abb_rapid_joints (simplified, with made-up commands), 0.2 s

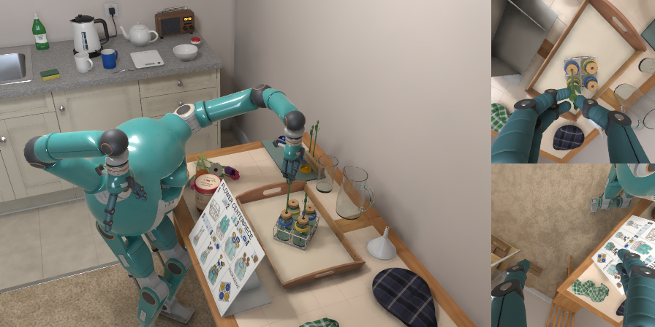R joints 51 147 -12 93 -36 108 96, 283 -428 505, 0 0 -100, 0 100 0, 126, tips 0 -75 146, 12 74 147, -12 74 147. L joints 125 58 -81 78 -73 98 130, 562 169 335, 4 1 -100, 14 99 2, 3, tips 0 10 144, 12 -11 144, -12 -10 147. Torso joints 429. Base. Camera 1044 -1218 1454, -35 72 -59, 89 46 2
T_ROB_R: MoveAbsJ [50.6,146.6,-12.5,93.1,-36.3,108.5,95.8], v10, fine, tool0;
T_ROB_R: g_MoveTo 126.1;
T_ROB_R: Set_thumb [0.0,-74.9,145.6];
T_ROB_R: Set_index [11.5,73.6,146.7];
T_ROB_R: Set_middle [-11.5,73.6,146.7];
T_ROB_L: MoveAbsJ [125.0,58.0,-80.8,78.3,-72.8,98.3,130.4], v10, fine, tool0;
T_ROB_L: g_MoveTo 3.4;
T_ROB_L: Set_thumb [0.0,10.1,144.4];
T_ROB_L: Set_index [11.5,-10.9,143.9];
T_ROB_L: Set_middle [-11.5,-10.1,146.9];
Set_torso [428.9];
Set_base [0.0,0.0,0.0];

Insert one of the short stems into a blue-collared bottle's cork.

T_ROB_L: MoveAbsJ [122.4,58.6,-81.2,81.3,-74.0,95.4,131.8], v150, fine, tool0;
T_ROB_L: g_MoveTo 0.0;
T_ROB_L: Set_thumb [0.0,6.1,142.9];
T_ROB_L: Set_index [11.5,-4.1,141.1];
T_ROB_L: Set_middle [-11.5,-10.3,147.2];
